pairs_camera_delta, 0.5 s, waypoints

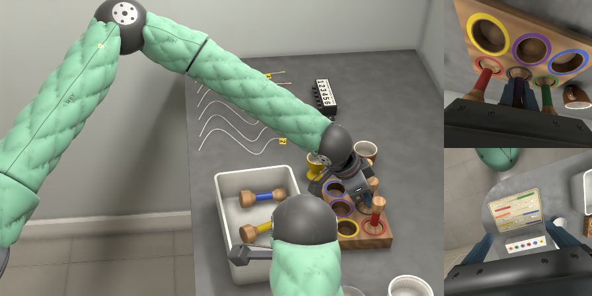R 108 259 956, 1 75 67, -2 -67 75, 110. L 338 116 1463, 51 59 62, -14 -66 74, 17. Camera 1131, -1 -74 -67

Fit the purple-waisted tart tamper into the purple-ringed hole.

R: position x=-1 y=+0 z=+0 | L: position x=-43 y=-36 z=-35 rotation rx=+0.4 ry=-0.5 rz=-0.1 grip=-17
